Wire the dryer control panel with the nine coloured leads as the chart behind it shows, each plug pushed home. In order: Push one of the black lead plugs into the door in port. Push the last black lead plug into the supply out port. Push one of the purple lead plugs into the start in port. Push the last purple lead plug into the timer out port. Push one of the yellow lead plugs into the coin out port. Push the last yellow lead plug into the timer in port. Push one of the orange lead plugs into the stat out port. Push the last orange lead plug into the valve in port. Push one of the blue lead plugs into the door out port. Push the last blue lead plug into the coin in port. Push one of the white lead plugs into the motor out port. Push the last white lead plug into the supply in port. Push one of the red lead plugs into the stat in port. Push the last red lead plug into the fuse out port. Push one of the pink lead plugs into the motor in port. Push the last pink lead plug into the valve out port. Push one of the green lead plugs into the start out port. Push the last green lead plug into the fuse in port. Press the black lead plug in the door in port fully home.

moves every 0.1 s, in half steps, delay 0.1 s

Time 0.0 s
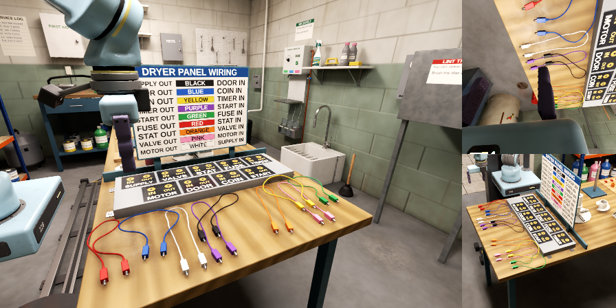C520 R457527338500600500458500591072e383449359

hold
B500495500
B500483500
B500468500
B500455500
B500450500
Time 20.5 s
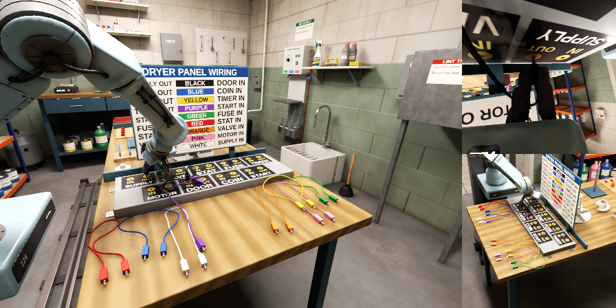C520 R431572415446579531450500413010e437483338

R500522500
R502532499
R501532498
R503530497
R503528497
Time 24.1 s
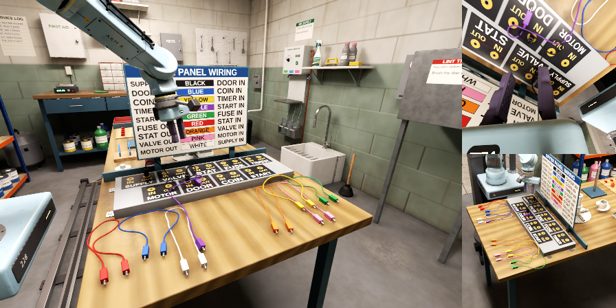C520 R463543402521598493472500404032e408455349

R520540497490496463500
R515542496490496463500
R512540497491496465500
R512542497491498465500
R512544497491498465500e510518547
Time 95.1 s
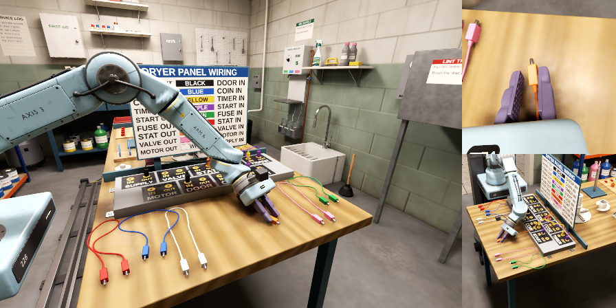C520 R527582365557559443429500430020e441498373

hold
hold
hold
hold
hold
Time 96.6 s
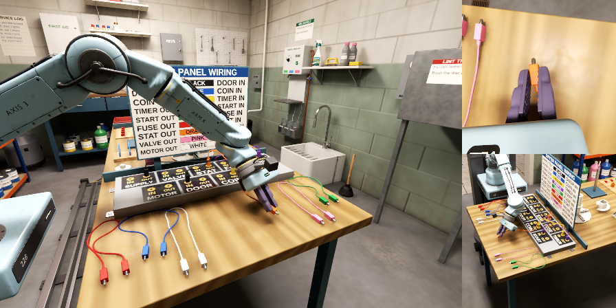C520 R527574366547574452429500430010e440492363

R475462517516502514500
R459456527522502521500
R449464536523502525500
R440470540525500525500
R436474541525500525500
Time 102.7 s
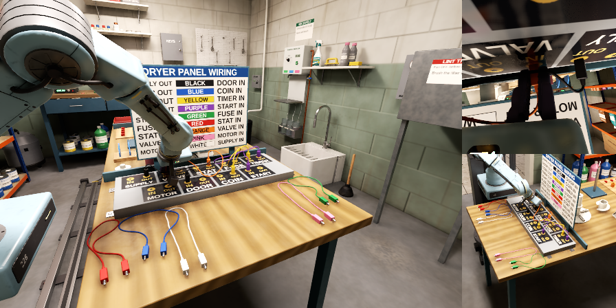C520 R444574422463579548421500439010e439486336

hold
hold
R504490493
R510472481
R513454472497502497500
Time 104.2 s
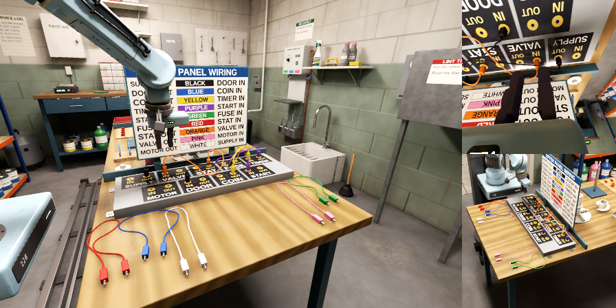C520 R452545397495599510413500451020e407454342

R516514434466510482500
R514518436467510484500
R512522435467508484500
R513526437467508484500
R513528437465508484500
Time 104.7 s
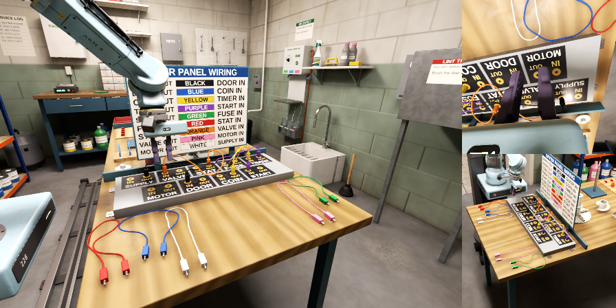C520 R456549379510597479409500459020e401451348

R513530439465508486500
R511532439465508486500
R511534439464508489500e533522524
R511538439464508489500e540528525
R511544439466508488500
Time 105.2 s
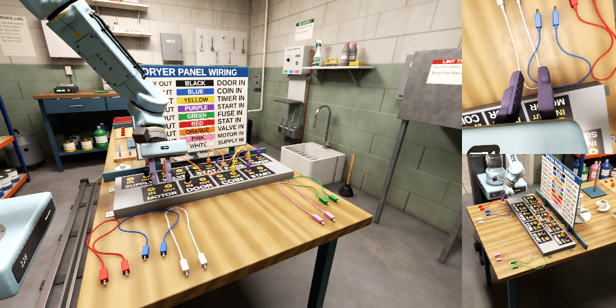C520 R459557362518583448406500467020e406454354

R509546446466508488500
R508550452466508490500
R506552461471506491500
R503550472478506493500
R502546483487504497500
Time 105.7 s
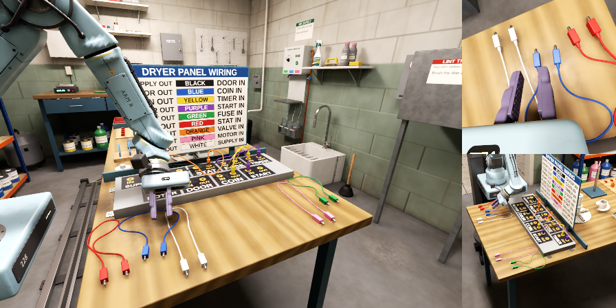C520 R462570349521563425403501474020e418465364

R502532491494502500500
R501514496
R500504500
hold
hold
R503516487
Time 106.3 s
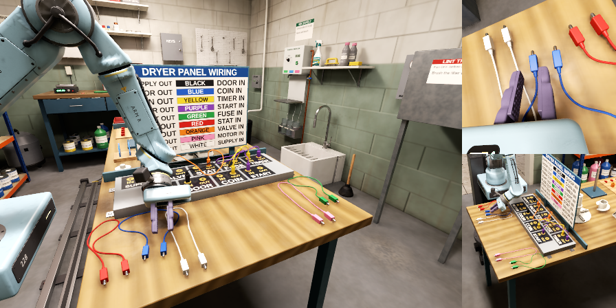C520 R462576347520559422403500476020e424472368

R508530475500498500500
R510530475
R505522480
R503512489
hold
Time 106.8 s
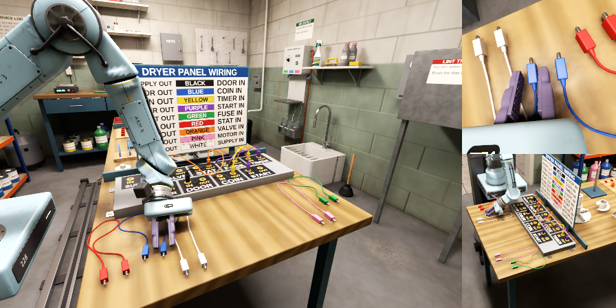C520 R464582342520559422403500475020e428476367

hold
hold
hold
R500500500500500500479
hold
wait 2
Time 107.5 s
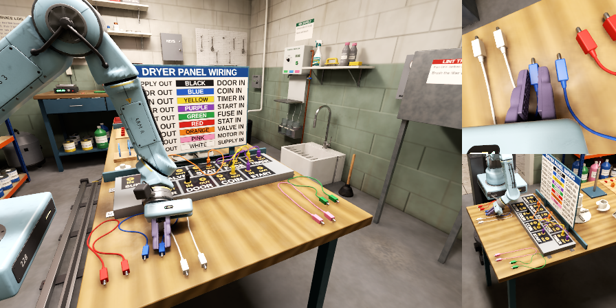C520 R464582341520559422403500475011e428476366

hold
hold
R501494502504500501500
R501484502511500503500
R499472502520500505500e478462454
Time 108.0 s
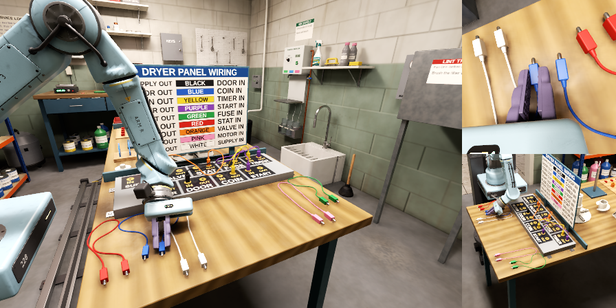C520 R464581342520561423403500475010e428476366

R499462502529502507500
R499466502527502508500
R501484502
hold
hold
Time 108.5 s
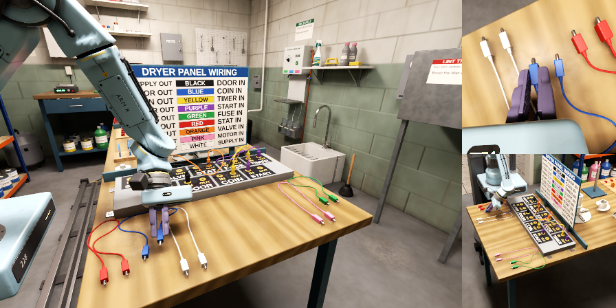C520 R464575342516574435403500475010e421466355

hold
R504476514509492502500
R509454527516484504500
R511448543520480505500
R517456558523478509500
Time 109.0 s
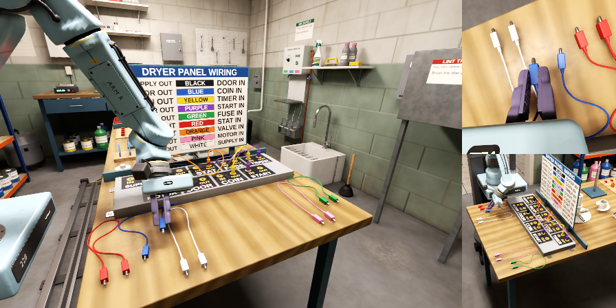C520 R465568346520579442405500468010e417462353

R519462565526478512500
R520468567528480513500
R517474566529480515500
R515478564529482517500
R515482564530484519500
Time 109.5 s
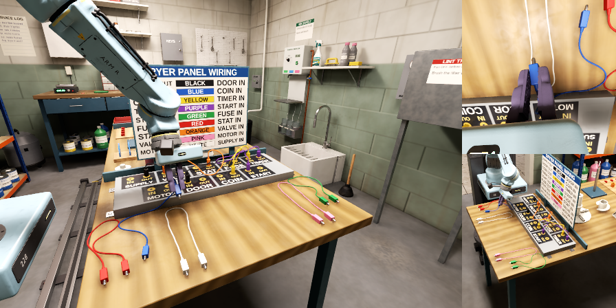C520 R469559364519593468414500449010e411457347

R515486564530486519500
R514488562530486521500
R514492562528488522500
R512494561529490524500
R512496561529490524500e547544473
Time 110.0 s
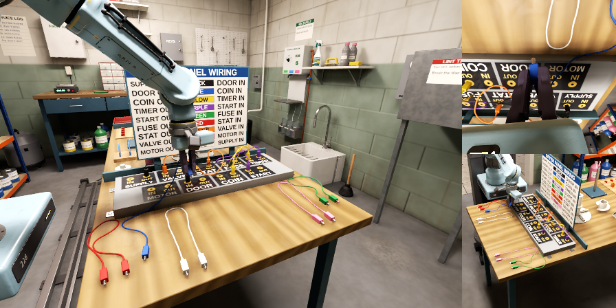C520 R473555382502600496422499438010e417461340

R511498559529492524500
R511502559529494525500
R509504560527494526500
R511510557527494526500
R510518555527496526500
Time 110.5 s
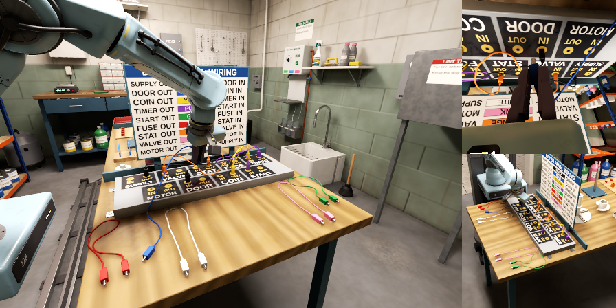C520 R476555398478595522427499432010e431475336

R509528551525496526500
R505540542525498525500
R503546528522498521500
R501546512514500513500
R500544506505500505500
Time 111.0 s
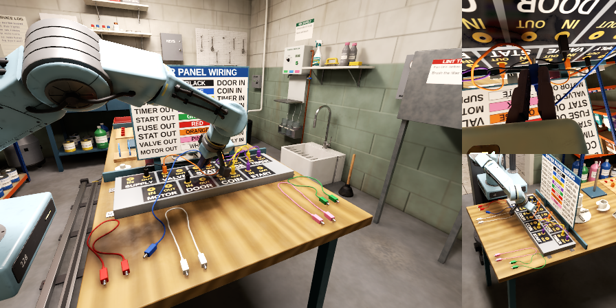C520 R478565409458581541429499429010e444494336

R498524501
R500508500
hold
hold
R500506500
R500510500
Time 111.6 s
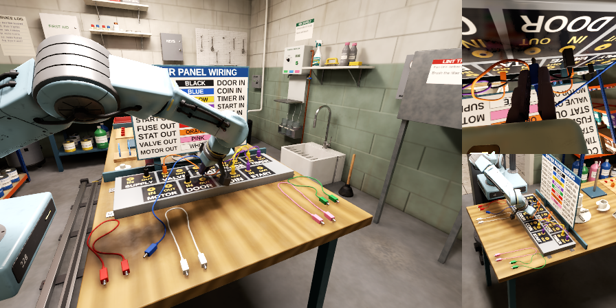C520 R478569410457580542429499429010e446499336

R500512500
R500512500
R500518500
R500524500
R500532500
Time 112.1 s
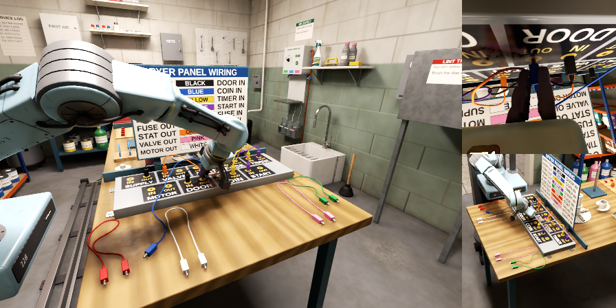C520 R478572410457580542429499429010e447501336

R500538500
R500532500
R500528500
R500516500
R500502500
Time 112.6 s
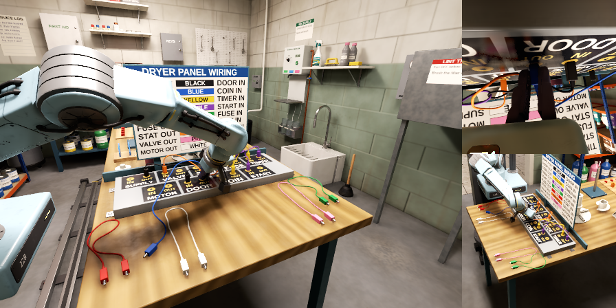C520 R478574410457579544429501429010e447502336

R500498500
hold
hold
R502498499500500500510
hold
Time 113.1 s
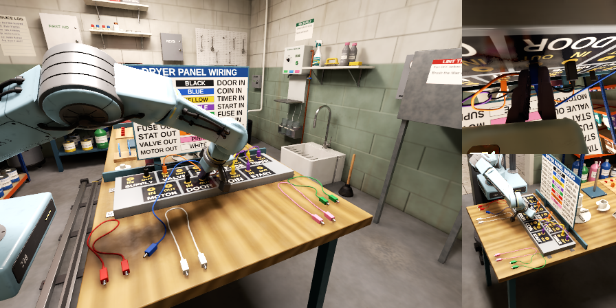C520 R478574410457580542429499429010e447502336

hold
hold
R505488495
R511470485
R516456475497504497500
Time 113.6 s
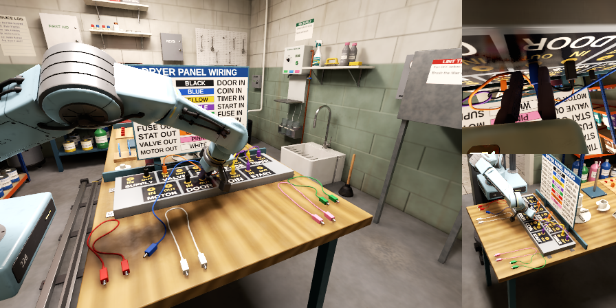C520 R478573409457580542429499429020e447501336

R519446470491510490500
R517442471486514485500
R512444474481518482500
R507448478477522483500
R499448480475522484500
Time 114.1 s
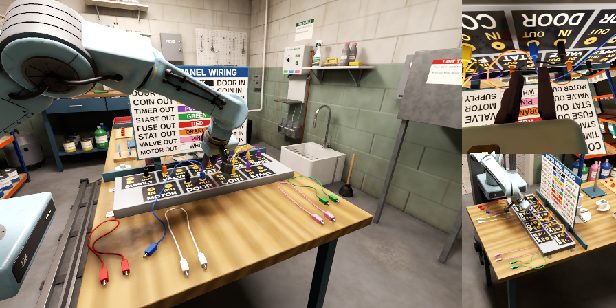C520 R483559402470588538422500437020e439487334

R496452478475520482500
R493456475473522484500
R489466466474522486500
R483480459474520486500
R482492453472522487500
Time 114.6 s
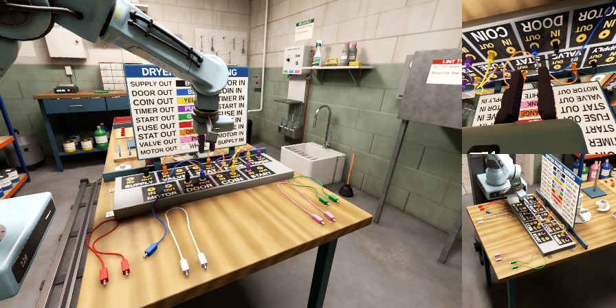C520 R481546395490598519411500455020e426469339

R479504452470522489500e465468515
R481512451471522491500
R482516453471520491500
R480518456469520493500
R480520456469522493500
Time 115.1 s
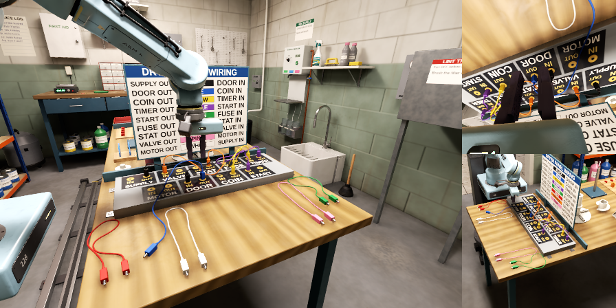C520 R476548382502600493403500475020e416460344

R480522456469522493500
R480520456470520495500
R480522456468522498500
R478522456469522500500
R476524457469520502500
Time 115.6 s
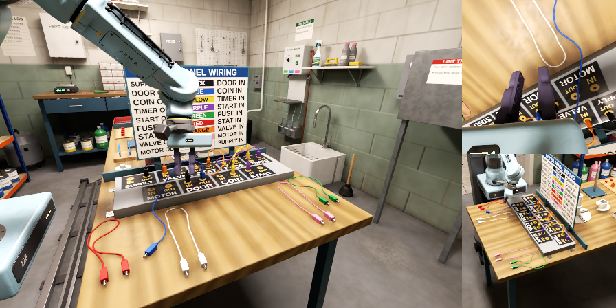C520 R470553369502593464400500496020e414459351

R478524456469522502500
R479528458469522502500
R479530458470520504500
R477532460470520506500
R480538462471522508500
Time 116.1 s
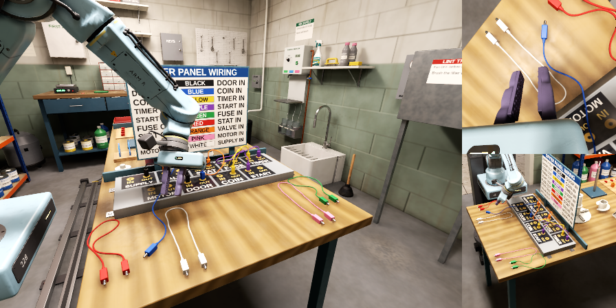C520 R464560357490580440401500517020e419464358

R481540466471520508500
R484544469473520507500
R486544479479516507500
R492542486487510505500e535542507
R496532493
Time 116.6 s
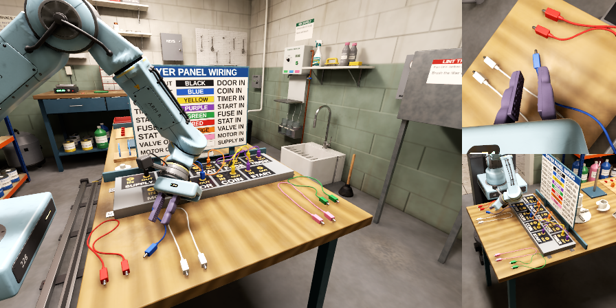C520 R459572349472561426406500535020e429476365

R499516496498500501500
hold
hold
hold
R497514488
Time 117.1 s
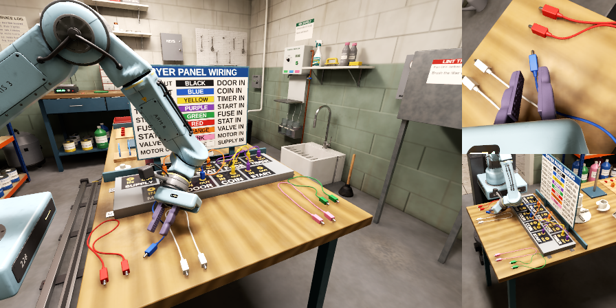C520 R459576348471559425407500536020e432480365

R493526475500502500500
R493528473
R494522479
R497512488
R499504496
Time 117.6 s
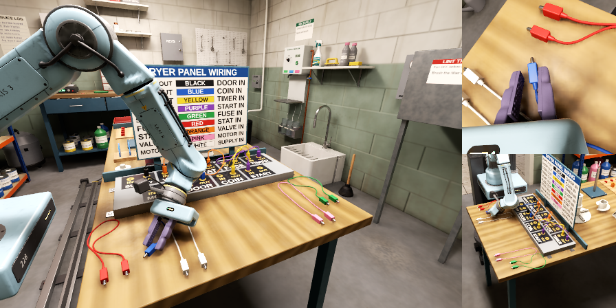C520 R457582342470559425407500537020e434482363

hold
hold
R500500500500500500479
hold
hold
hold
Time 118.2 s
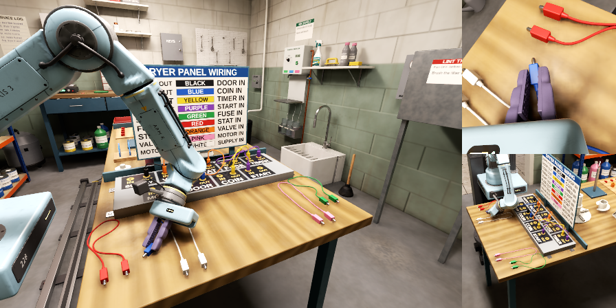C520 R457582342470559425407500537011e435483363

hold
hold
R500498500502500499500
R500488500507500496500
R501478502515500494500
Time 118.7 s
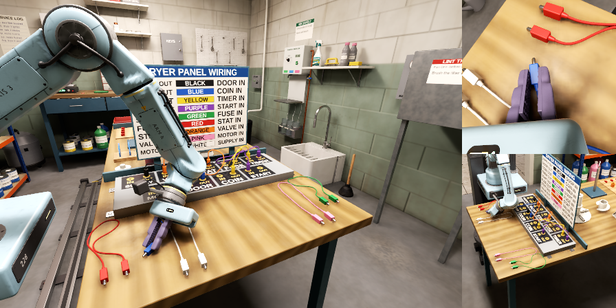C520 R457582342470560426407500537010e434482363

R501468504525500492500
R502462506528500489500
R501474502518500491500
hold
hold
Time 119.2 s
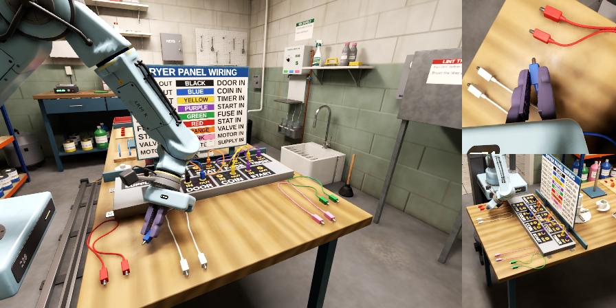C520 R458574343476574438407501537010e427471354

hold
R505478511510500497500
R513458526519498495500
R519452543527496491500
R528460559530494488500
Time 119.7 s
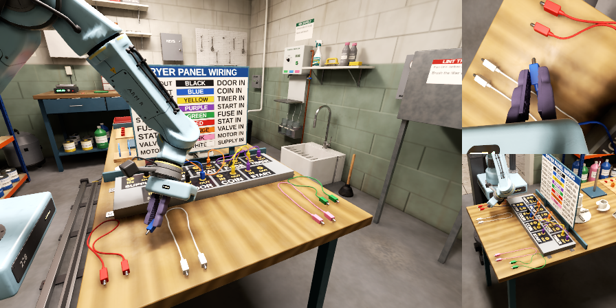C520 R459568347479581445407500536010e423467352

R531466564532494488500
R530470567532494490500
R532474566534494489500
R532478566534494489500
R532480566534494489500e500500475
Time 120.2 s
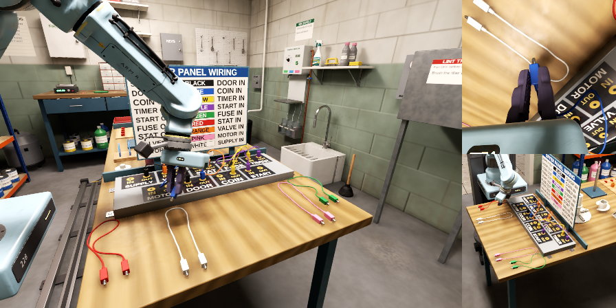C520 R468560365491595471405500530010e417461348

R532482568535494491500
R530486567535494491500
R530488569535494491500
R530492569535494491500
R530494569535494493500
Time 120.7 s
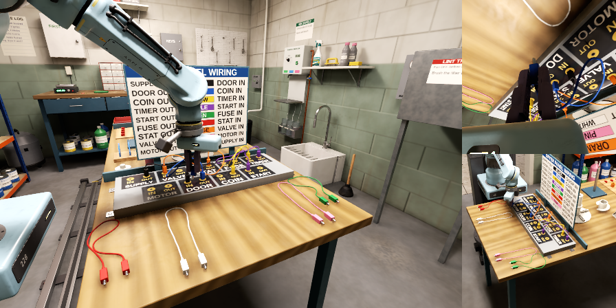C520 R476555383501600503403500524010e418462343

R530496569535494493500
R531498571535494493500
R533502572535494493500
R532510574535494493500
R531520571536496495500
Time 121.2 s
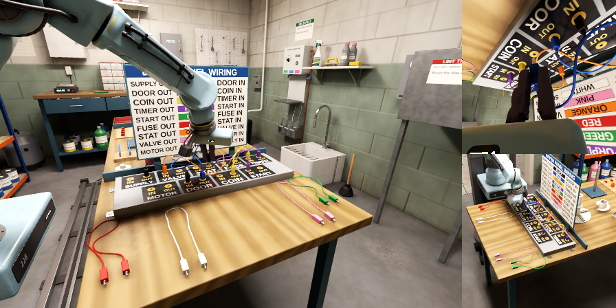C520 R485554403507594535402500518010e426469338

R527532565534496495500
R521544548528496497500
R512552532522496496500
R506552515514498498500
R502544506
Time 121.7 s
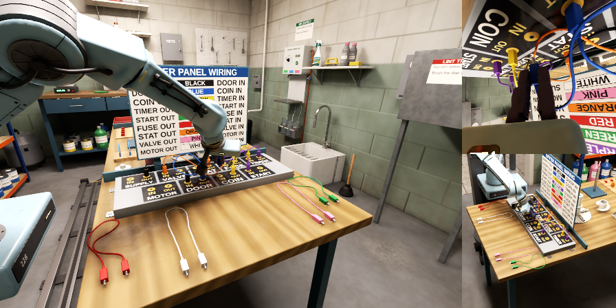C520 R491565416508581558401500513010e438485333

R499524502
R498508501
hold
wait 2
R502500499
R510494497
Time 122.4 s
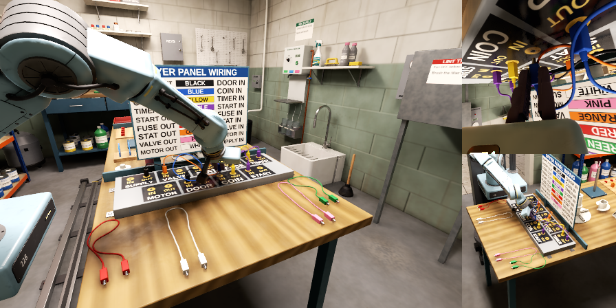C520 R491569417508581559401500514010e441489333

R517488495
R519496495
R515510496
R504518499
R490516503
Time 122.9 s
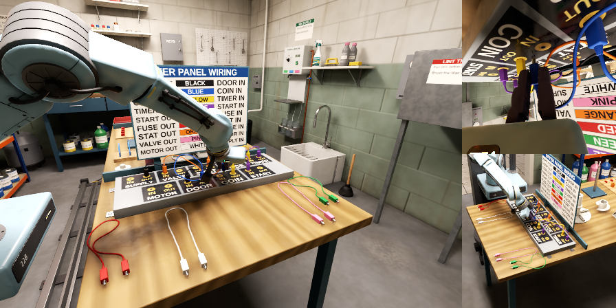C520 R495569416508581559401500514010e442491333

R481510507
R479504507
R485500504
hold
hold
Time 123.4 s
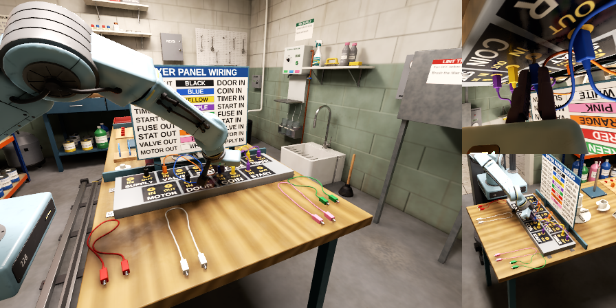C520 R491571417508581559401500514010e441490333

hold
hold
R502500499501500498500
R502504499
R500508500
R498516501
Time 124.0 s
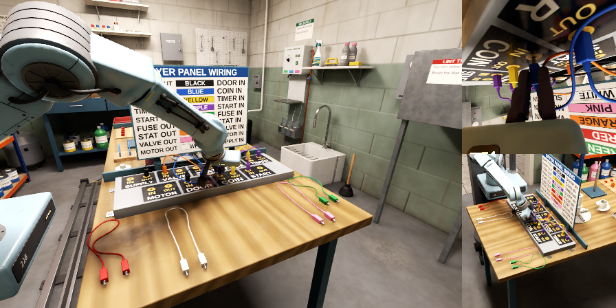C520 R491572417509580559401501514010e441491333

R498524501
R500534500
R502538499
R502532499
R500530500
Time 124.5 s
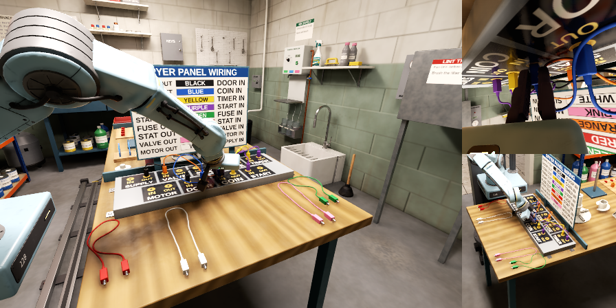C520 R491574417510579560401502513010e442493332

R500516500497500503500
R500502500
R500500500
hold
hold
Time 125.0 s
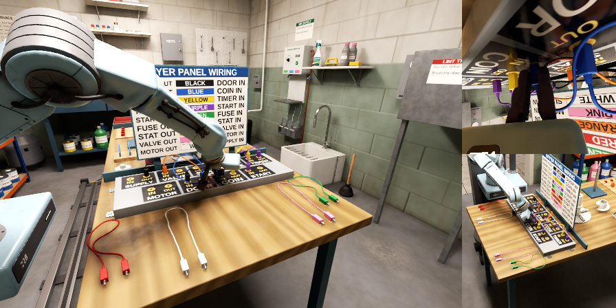C520 R491574417509580560401501513010e442492332

R500498500500500500510
hold
hold
R502500499
R500490494
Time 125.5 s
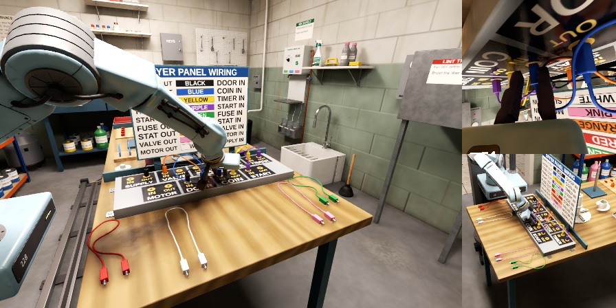C520 R491574417508580559401501513020e442492333

R493472481
R490454470494500502500
R489446464484498502500
R489444466476498502500
R490444468468498504500
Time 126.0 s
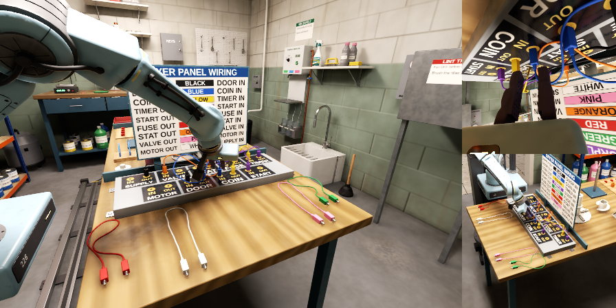C520 R489564410507584553401501513020e437484331

R492442471464496505500
R493442475462494504500
R492450469462494504500
R491456459464494503500
R490470447464494503500
